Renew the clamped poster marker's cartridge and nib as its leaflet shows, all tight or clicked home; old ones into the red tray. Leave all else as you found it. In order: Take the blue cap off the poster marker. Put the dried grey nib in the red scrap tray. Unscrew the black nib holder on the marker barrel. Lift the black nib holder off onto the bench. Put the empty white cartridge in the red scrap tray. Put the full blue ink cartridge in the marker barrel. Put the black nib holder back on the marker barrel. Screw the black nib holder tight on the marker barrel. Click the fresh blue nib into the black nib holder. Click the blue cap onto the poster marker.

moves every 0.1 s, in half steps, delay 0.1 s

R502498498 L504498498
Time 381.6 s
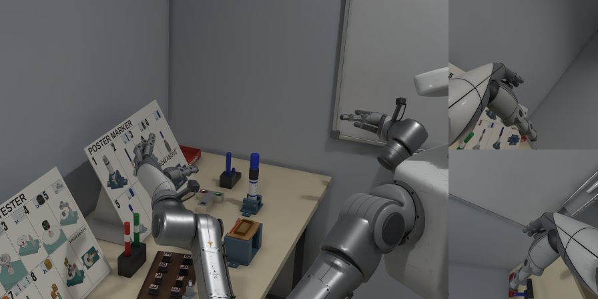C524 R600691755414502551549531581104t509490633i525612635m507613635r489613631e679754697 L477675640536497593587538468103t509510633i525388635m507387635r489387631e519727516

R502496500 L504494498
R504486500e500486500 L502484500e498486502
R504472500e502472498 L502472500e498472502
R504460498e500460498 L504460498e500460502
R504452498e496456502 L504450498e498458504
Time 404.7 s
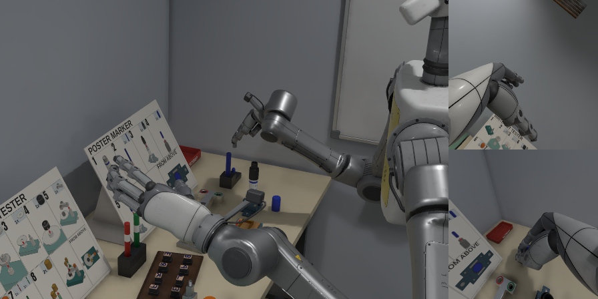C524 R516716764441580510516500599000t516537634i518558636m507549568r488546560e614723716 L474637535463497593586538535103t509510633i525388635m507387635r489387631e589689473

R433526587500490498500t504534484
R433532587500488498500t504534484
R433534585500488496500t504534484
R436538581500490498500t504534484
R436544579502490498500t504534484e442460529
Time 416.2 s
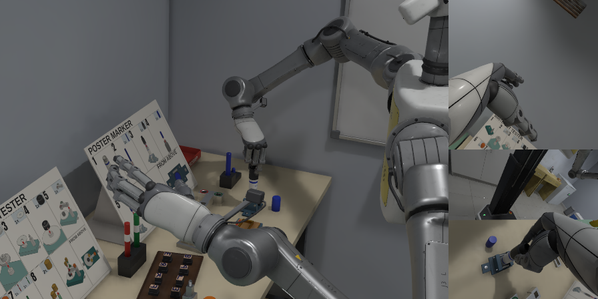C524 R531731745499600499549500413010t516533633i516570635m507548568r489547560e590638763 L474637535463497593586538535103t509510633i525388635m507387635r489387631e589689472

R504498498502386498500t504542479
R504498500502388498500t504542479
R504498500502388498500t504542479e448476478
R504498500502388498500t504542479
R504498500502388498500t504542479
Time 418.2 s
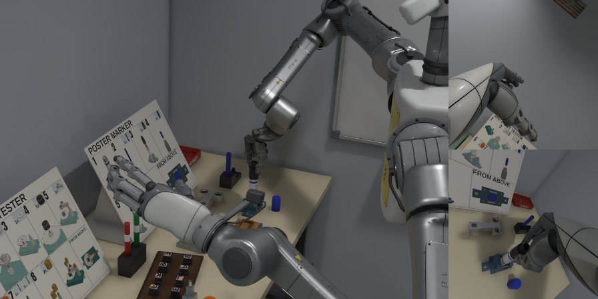C524 R532731745501600500452500587010t516533633i516569635m507548568r489547560e589617761 L474637535463497593586538535103t509510633i525388635m507387635r489387631e589689472

Rt504542479
R502498500500500500500t504542479
Rt504542479
Rt504542479
Rt504542479
Rt503540481i508459478
R502498500500502500500t501520493i504478492
R502498500500504502500t500499500i499500500
R502498500500514502500i499501500
R502498500500526502500
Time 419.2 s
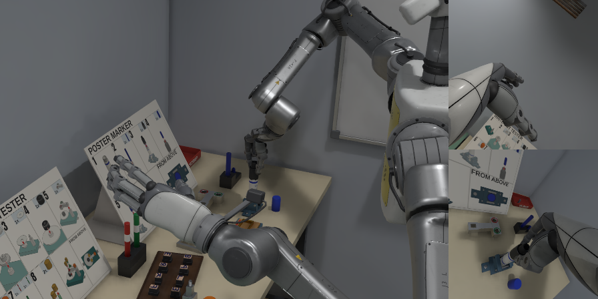C524 R532731745500600500454500589013t515531634i516570635m507548568r489547560e589618761 L474637535463497593586538535103t509510633i525388635m507387635r489387631e589689472

R500498500500552500500t500501500i500501500
R500498500498586500500t500500499i500501500
R500500500500606500500t499497499i500505500m500500501r500499501e434528478
R500500498500612498500t499495500m500499506r500498505
R500498498500612498500i500503500m500498508r500497507
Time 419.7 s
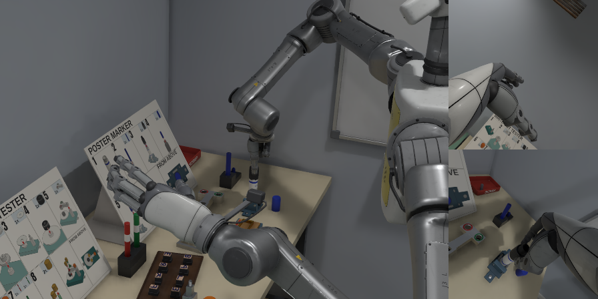C524 R532731745499600500521500598018t515527633i516574635m507548569r489546561e579622758 L474637535463497593586538535103t509510633i525388635m507387635r489387631e589689473

R502498500500612500500t500498501m500499508r500497507
R504500500498612500500t500501500i500499500m499500506r500499506
R504500500498614500500m499500502e490534497
R502500500498614500500t500501500m500500502
R500500500498612500500m500501502r500500501
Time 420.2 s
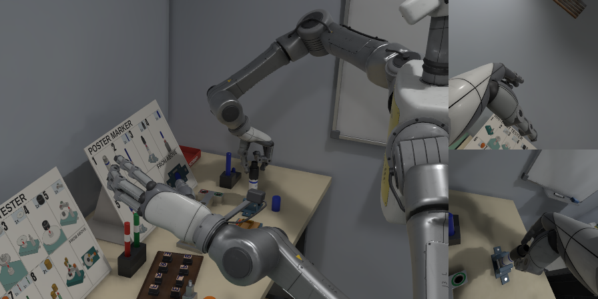C524 R532731745500600500595500530019t514525634i516576635m507546578r489544571e572631756 L474637535463497593586538535103t509510633i525388635m507387635r489387631e589689472

R502500500498612500500m500501502
R502498500500612502500
R502498500500612502500
R504500502498612502500e558508523
R504500502498614502500
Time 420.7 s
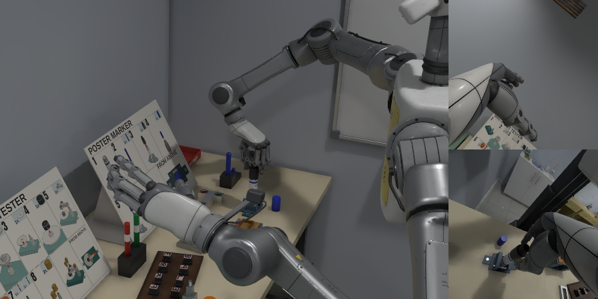C524 R531731745501600501574500433020t514526634i516576635m507547580r489543571e580638760 L474637535463497593586538535103t509510633i525388635m507387635r489387631e589689472

R502498500500614502500
R502498500500614504500
R502498500498614504500
R502496500498614504500
R504496500500614504500
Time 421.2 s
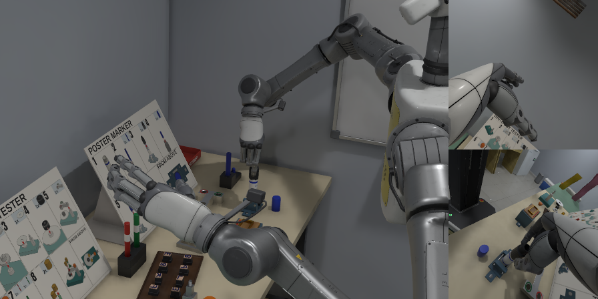C524 R531731745502600500479501402020t514526634i516576635m507547580r489543571e601636766 L474637536463497593586538535103t509510633i525388635m507387635r489387631e589689472

R502496500500614504500
R502498500500614504500
R502498500502604504500
R502496498502586504500
R498496496500576504500e485460494
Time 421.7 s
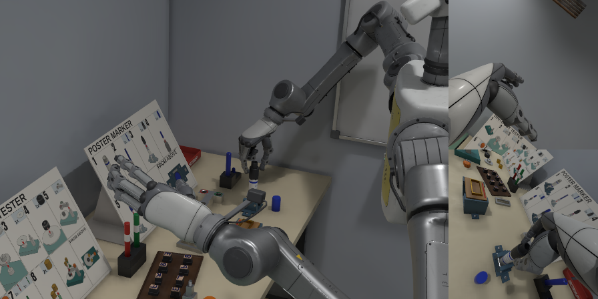C524 R532731745501600500407501464020t514526634i516576635m507547580r489543571e618626766 L474637536463497593585538535103t509510633i525388635m507387635r489387631e589689472

R498496498500582502500e476468495
R500496500502598500500
R508500501502608498500
R508500499502612498500
R506500499502614498500e418524494
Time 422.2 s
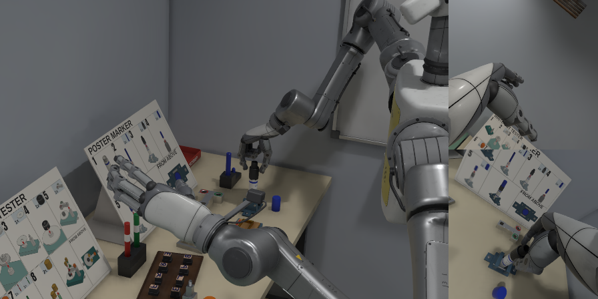C524 R531731745499600498412501548020t514525634i516576635m507547580r489543571e613621766 L474637535463497593585538535103t509510633i525388635m507387635r489387631e589689473

R504500498504614497500
R502498498504612497500e397520484
R502498498504612497500
R502498498504588497500
R504498497502544496500
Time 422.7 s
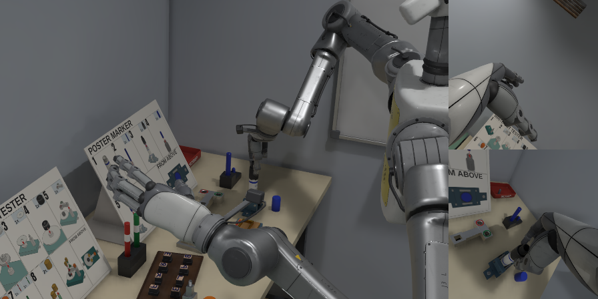C524 R531731745499600499496501600020t514525634i516576635m507547580r489543571e591626763 L474637535463497593586538535103t509510633i525388635m507387635r489387631e589689473

hold
hold
hold
R500498500502498500500t500503500i500498500
R500498500502496500500t501504500i500496500
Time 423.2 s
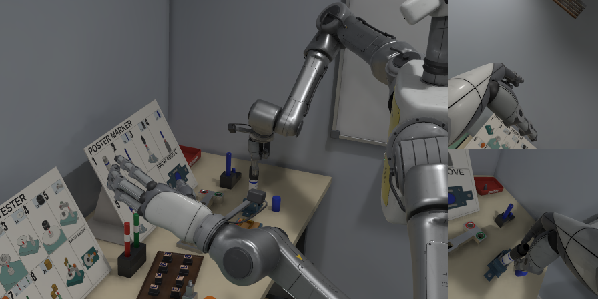C524 R532731745500600500507500600020t514526634i516576635m507547580r489543571e586627762 L474637535463497593585538535103t509510633i525388635m507387635r489387631e589689472

R502500500500494500500t501504500
R502500500500494500500t501504500i500496500
R502498500500494500500i500496500
R502498500500490500500t500499500i500496500
R502498500500482500500t500504499i500495499e506494501
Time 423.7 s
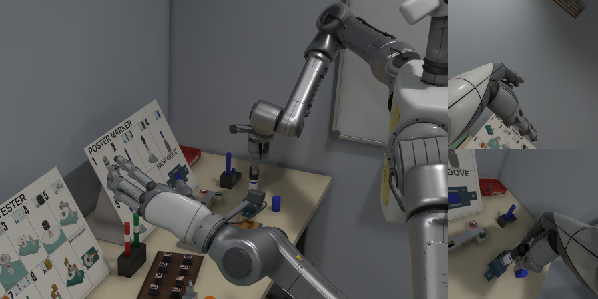C524 R531731745500600500501500600013t515530634i516572636m507547580r489543571e587627762 L474637535463497593586538535103t509510633i525388635m507387635r489387631e589689472

R502498500500470500500t501515496i502486496m500500497r500500497
R502498500500438500500t503524492i504478492
R502498500498408502500t502525491i504477491m500500496r500500497
R504498500498392502500t502525491i504476491m500500497r500500497e589478515
R502498500500388502500t502525492m500500497r500500497
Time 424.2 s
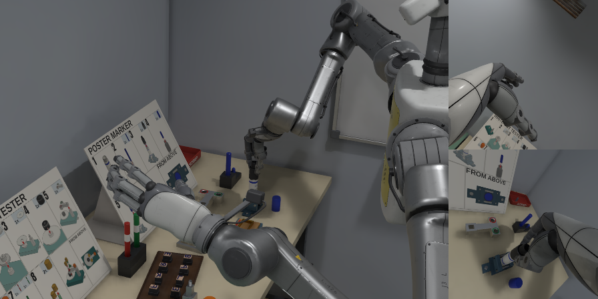C524 R531731745501600500449500586010t516532634i517569635m507547576r489544568e597625764 L474637535463496593586538535103t509510633i525388635m507387635r489387631e589689472

R500496500498386502500t502525492m500500497r500500497
R500496500498388502500t502525492m500500497r500501497
R502496500498396504500t502526491m500500497r500501497
R502496498498402502500t502526491i503478492m500500497r500501497
R502498500498404500500t502526491m500500497
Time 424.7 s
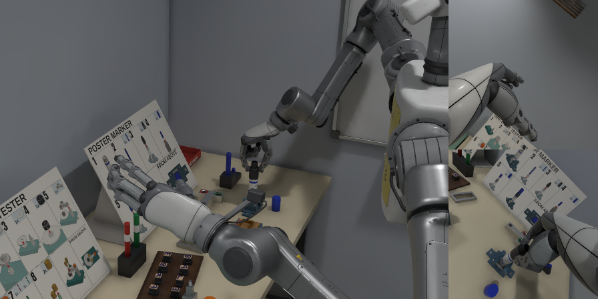C524 R531731745500600501400500503011t515531634i517569635m507547572r489545563e615621766 L474637536463497593586538535103t509510633i525388635m507387635r489387631e589689472

R504498500498402500500t502526491m500501497r500501498
R504498500498400500500t502526491
R502498500498396500500t502525491i504476491r500502499
R500498500498392498500t502524492
R500498500498388498500t502524492
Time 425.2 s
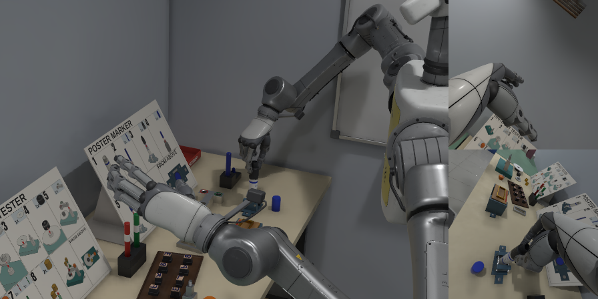C524 R531731745499600501431500427011t516532634i516570635m507548568r489546560e615629767 L474637536463497593585538535103t509510633i525388635m507387635r489387631e589689472

R502498500498388498500t502524492
R502498500500388498500t502524492
R502498500500388498500t502524492e398522480
R502498498502388496500t502524492
R500498498502388496500t502524492
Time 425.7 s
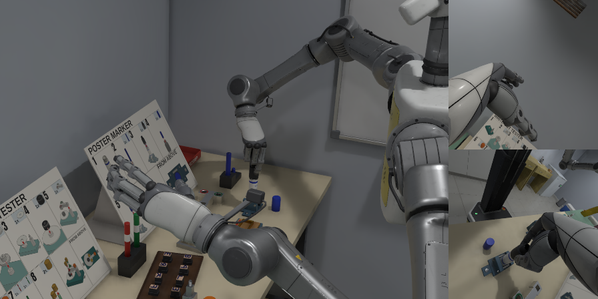C524 R531731745498600499537500407011t516532634i516570635m507548568r489547560e594637764 L474637535463497593586538535103t509510633i525388635m507387635r489387631e589689472

R502498500502388498500t502525491
R502498500502386498500t502525491
R502498500502388498500t502525491
R502498500502390498500t502525491e454476478
R502498500502388498500t501525491
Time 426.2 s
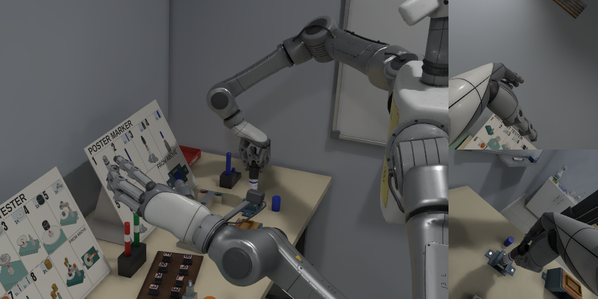C524 R531731745499600499599501486011t515532634i516569635m507548568r489547560e576636758 L474637535463496593586538535103t509510633i525388635m507387635r489387631e589689472

R502498500502388498500t501525491
R502498500502390498500t501525491
R502498500502390500500t501525491
R502498500502390500500t501525491
R504498500502390500500t501525491e521464507
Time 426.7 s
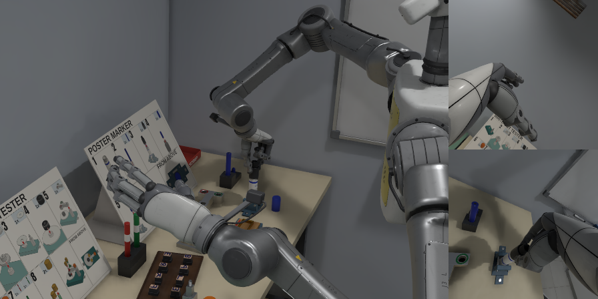C524 R531731745500600500562500579011t515532634i516569635m507548568r489547560e573628756 L474637535463496593586538535103t509510633i525388635m507387635r489387631e589689472

R504498500500390500500t501525491
R502498500500390500500t501525491
R504498502500390502500t501525491
R504498500500408502500t501525491e560472517
R504498500500448502500t501525492
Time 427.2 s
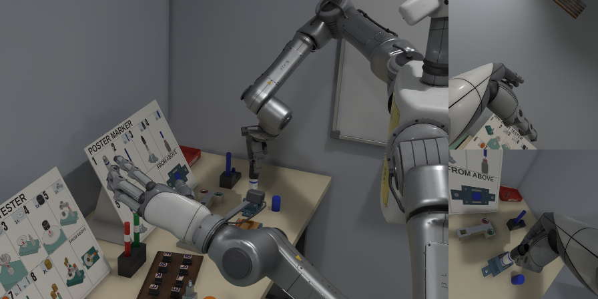C524 R531731745500600500465500594011t515532634i516569635m507548568r489547560e585620760 L474637535463496593586538535103t509510633i525388635m507387635r489387631e589689472

Rt501525491
Rt501525491
Rt501525491
Rt500515496i502485496
R502498500500504500500t500503499i500497499
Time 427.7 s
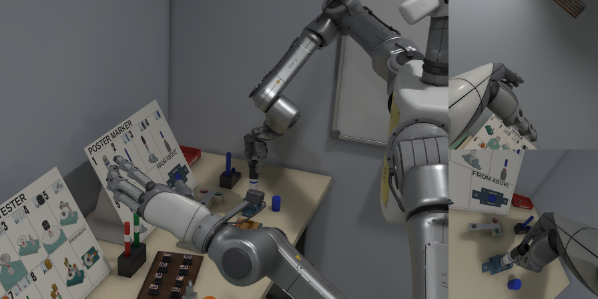C524 R531731745500600500452500588011t515532634i516569635m507548568r489547560e589617761 L474637535463497593586538535103t509510633i525388635m507387635r489387631e589689472

R502498500500510500500t500499500i500501500
R502498500500522500500
R502498500500542500500t500499500
R502500500500576500500i500501500
R502500500500602500500t500497500i500504500
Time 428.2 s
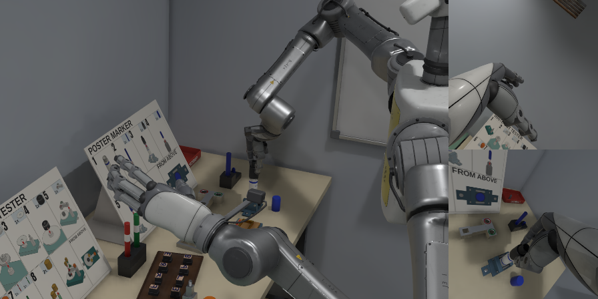C524 R532730745500600500476500597015t515529634i516571635m507548568r489547560e586619760 L474637535463497593585538535103t509510633i525388635m507387635r489387631e589689472

R500500500500610500500t500497500e438532478
R500500500500612500500i500502500
R500498498498612500500m500499505r500498504
R502498498498614498500m500499506r500499505
R502500500498614498500i500501500m500500506r500499506
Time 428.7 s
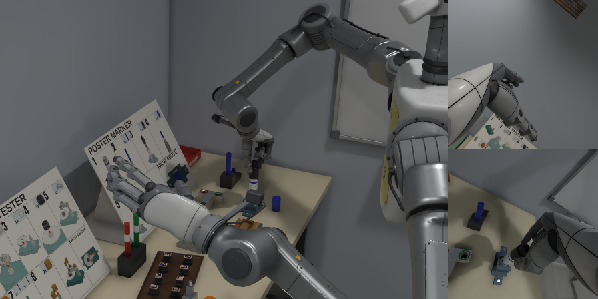C524 R531730745499600500570500571019t515526634i516575635m507548571r489546562e574627756 L474637535463497593586538535103t509510633i525388635m507387635r489387631e589689473

R502500500500612500500m500500506r500499506e498532500
R502500500500612500500m500500506
R500498500498612502500m500499504r500498504
R502498502498614502500m500500502
R504500502500614502500
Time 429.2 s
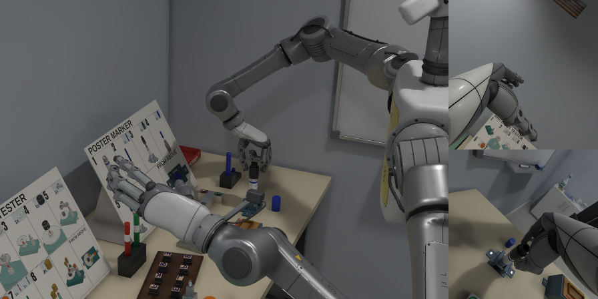C524 R531730745500600500597500475019t515526634i516576635m507547579r489544570e575636757 L474637535463497593586538535103t509510633i525388635m507387635r489387631e589689472

R504500502500612502500e554510523
R502498502498612502500
R502498500498612502500
R502498500500614504500
R502498500500614504500
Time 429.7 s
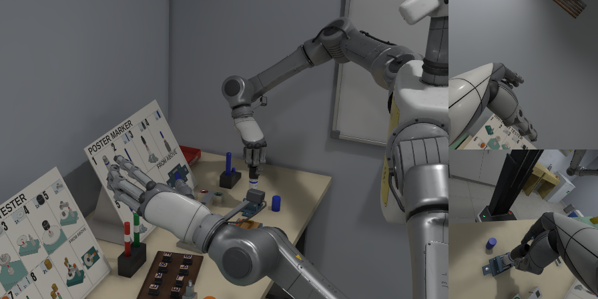C524 R531731745501600501537500407019t515526634i516576635m507547580r489543571e590638763 L474637536463497593586538535103t509510633i525388635m507387635r489387631e589689472

R502496502500614504500e589470515
R502498500500614504500
R502498500500614504500
R504496500500612504500
R504496500500606504500
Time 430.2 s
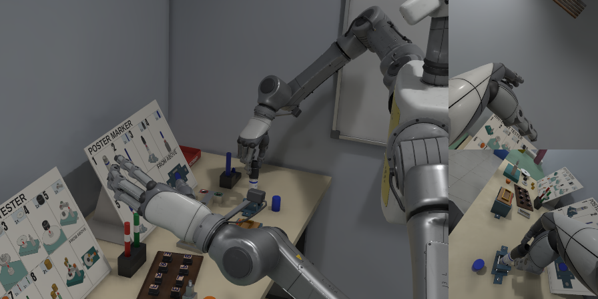C524 R531731745502600500430501428019t515526634i516576635m507547580r489543571e613630767 L474637536463497593586538535103t509510633i525388635m507387635r489387631e589689472

R502496500500588504500
R498496498502572504500
R498496498502566502500e480464496
R498496498500580502500
R504500500502600500500
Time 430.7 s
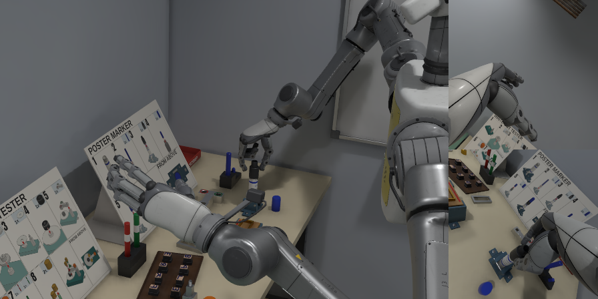C524 R531730745500600499400500496019t515526634i516576635m507547580r489543571e617621766 L474637536463497593586538535103t509510633i525388635m507387635r489387631e589689473

R506500501502610498500
R508500499502614498500
R504500498504614498500
R502498498504614497500e401524488
R502498498504614497500
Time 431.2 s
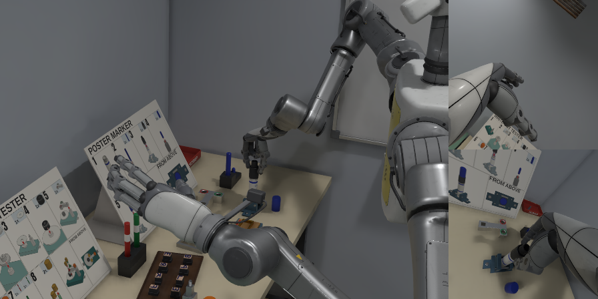C524 R531731745499600498445501583019t515526634i516576635m507547580r489543571e605624765 L474637536463497593585538535103t509510633i525388635m507387635r489387631e589689473

R502498498504610497500
R504498498504574497500e432512482
R504496498502530496500
R504496500502506498500
hold
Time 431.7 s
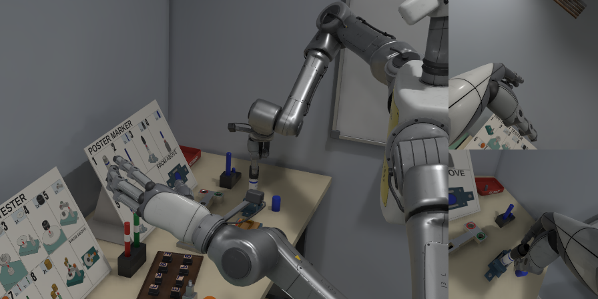C524 R531731745500600499506501600019t515526634i516576635m507547580r489543571e587627762 L474637535463497593586538535103t509510633i525388635m507387635r489387631e589689472

R502500500
hold
hold
R502498500500498500500t500502500i500498500
R502498500500496500500t501504500i500495500
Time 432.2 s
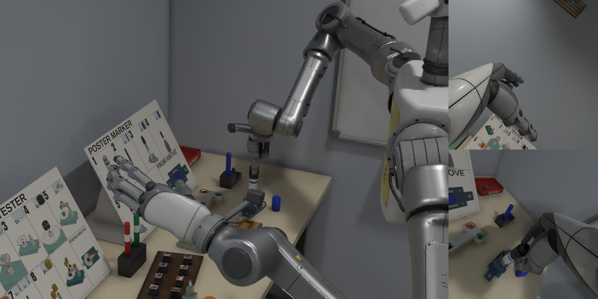C524 R531731745500600500506500600019t515526634i516576635m507547580r489543571e586627762 L474637535463497593586538535103t509510633i525388635m507387635r489387631e589689472

R502498500500496500500
R502498500500496500500t501504500i500495500
R502498500500494500500i500495500
R502500500500490500500t500499500i500499500
R502500500500482500500t500508498i501491497m500500499r500501499
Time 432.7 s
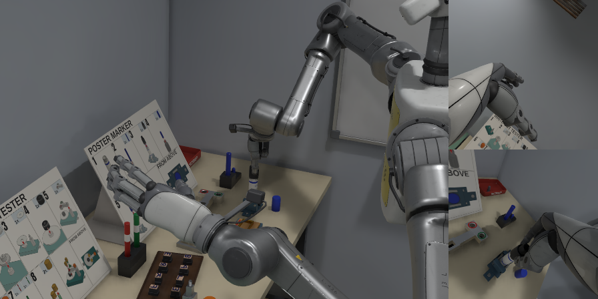C524 R531730745500600500502500600013t515530634i516571636m507547580r489543571e587627762 L474637535463497593586538535103t509510633i525388635m507387635r489387631e589689472

R502498500500470500500t502518495i503482494m500500497r500500497
R502498500500438502500t502525492i504476491m500500496r500500497
R502498500498406502500t502524492r500500497e575482515
R502498500498392502500t502525492i504476492m500500497r500500497
R502498500500388502500t502525492m500500497r500500497
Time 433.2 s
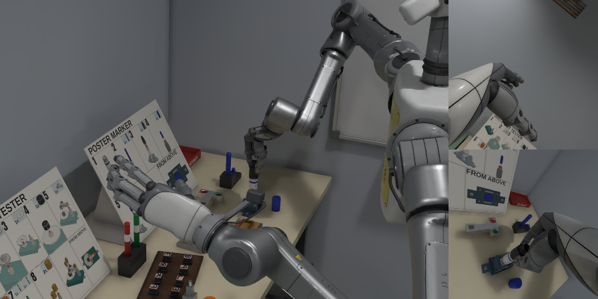C524 R531731745501600500457500590011t515531634i516569635m507547576r489543568e597625764 L474637535463497593586538535103t509510633i525388635m507387635r489387631e589689472

R502496500500388502500t502525492m500500497r500500497e580474506
R502498500498388502500t502525491i504477491m500500497r500501497
R500498498496388502500t502525491m500500497r500501497
R502498498498390502500t502525491m500500497r500501497
R504498500498392500500t502525492m500500497r500501498
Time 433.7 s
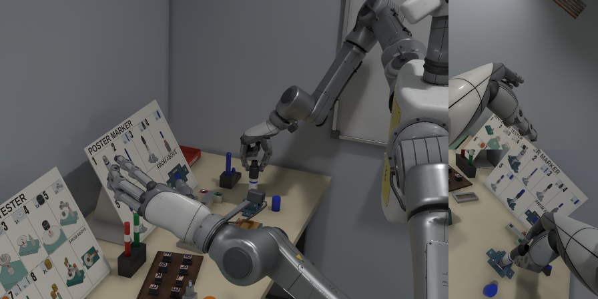C524 R531730745500600501400500509011t515530634i516568635m507547571r489544563e615620766 L474637535463497593586538535103t509510633i525388635m507387635r489387631e589689472

R504498500498390498500t502526491m499501498
R502498500498388500500t502525492r500502499
R502498500496388500500t502524492m500501499
R502498500498386500500t502524492
R502498500500388498500t502524492e410536491
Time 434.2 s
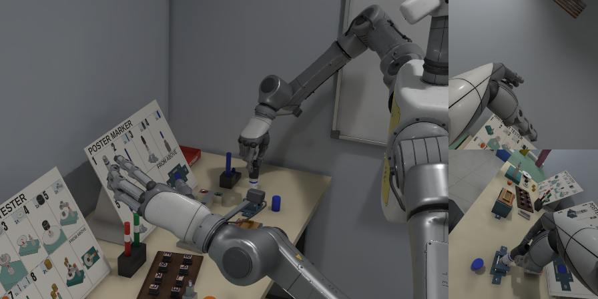C524 R531730745499600500449500414011t515532634i516569635m507548568r489547560e613629767 L474637536463497593586538535103t509510633i525388635m507387635r489387631e589689472

R502498500500388498500t502524492
R502498500500388496500t501524492
R502498500500388496500t501524492e400516474
R502498500502388498500t501524492
R500498500502388498500t501524492
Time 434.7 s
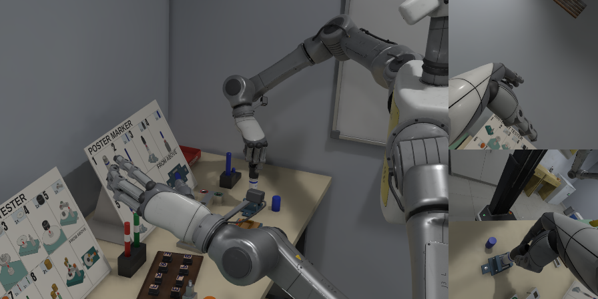C524 R531730745499600499548500412011t515532634i516569635m507549568r489547560e590636763 L474637536463497593586538535103t509510633i525388635m507387635r489387631e589689472

R502498500502388498500t501524492
R502498500502388498500t501524492
R500498500502388498500t501524491
R502498500504388498500t501525491e458474479
R502496500504388498500t501524491
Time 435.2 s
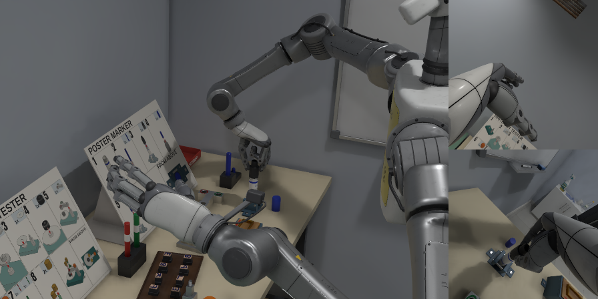C524 R531730745499600499599501487011t515531634i516569635m507549568r489547560e575634757 L474637535463496593586538535103t509510633i525388635m507387635r489387631e589689473

R502496500502388498500t501525492
R500496500500388500500t502525492
R502494500502390500500t501525492
R502496500502390500500t501525492e516464504
R502496498500390500500t501525492
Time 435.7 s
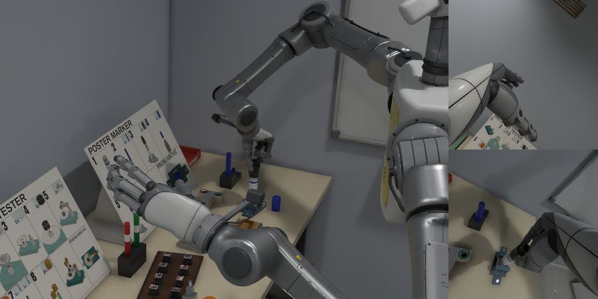C524 R531730745500600500552500586011t515531634i516569635m507549568r489547560e573626756 L474637535463496593586538535103t509510633i525388635m507387635r489387631e589689472

R502496498500390500500t501525491
R502496498500390502500t501525491
R502496500500394502500t501525491e570472521
R504496500500430502500t501524492
Rt501524492
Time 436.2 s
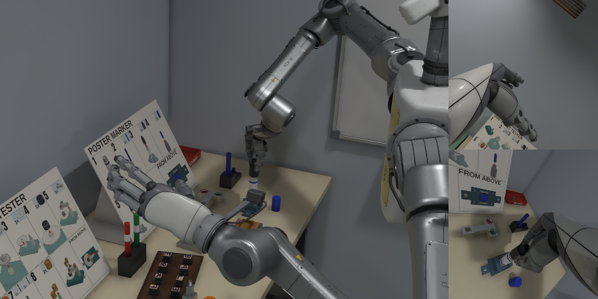C524 R531729745501600500457500590011t515531634i516569635m507549568r489547560e587617760 L474637535463496593586538535103t509510633i525388635m507387635r489387631e589689472

R502500498500496502500t501524492
R500500498t501524491
Rt501524491
R502496500t501523492i504478492
R504488500t501521493i504480493
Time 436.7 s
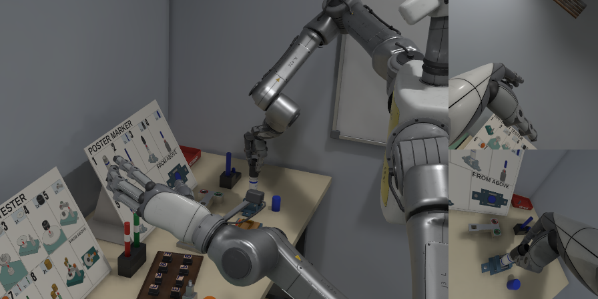C524 R531729745500600500452500588011t515531634i516569635m507549568r489547560e590616761 L474637535463497593586538535103t509510633i525388635m507387635r489387631e589689472

R502480500t500520494i503481493
R502468500t500518495i502482494
R504460502t500518495i502483494
R514468518t500518495i503483495
R528488538t500518495i502484495
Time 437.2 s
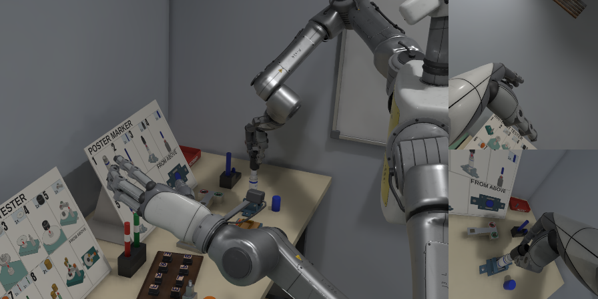C524 R532722746500600500452500588012t515531634i517569635m507549568r489547560e594613762 L474637535463496593586538535103t509510633i525388635m507387635r489387631e589689472

R534522548t500518495i502484495e530500506
R536554551t500517495
R529572544t500517495
R526580535t500517495
R521584527t500517495i503484495
